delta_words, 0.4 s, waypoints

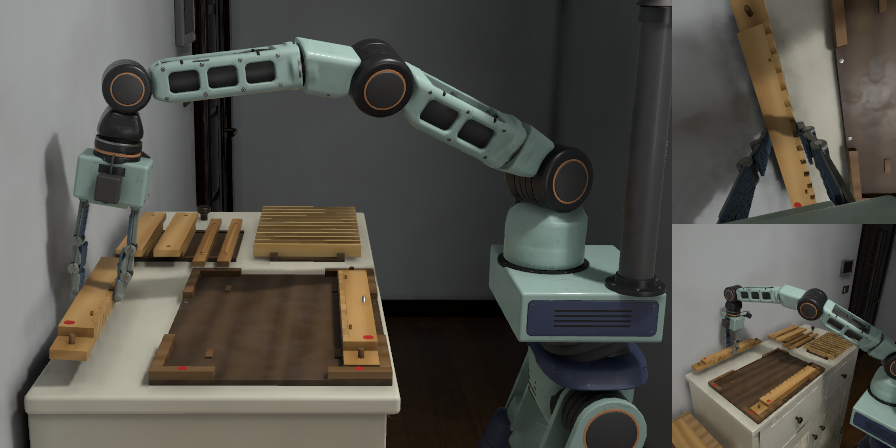R -330 417 1276, -18 98 -1, 98 18 6, 45. Base. Camera 480, 0 25 97, 100 -1 0

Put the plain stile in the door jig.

R right 78 up 25 away 14 cw 1 close 12 B500500500
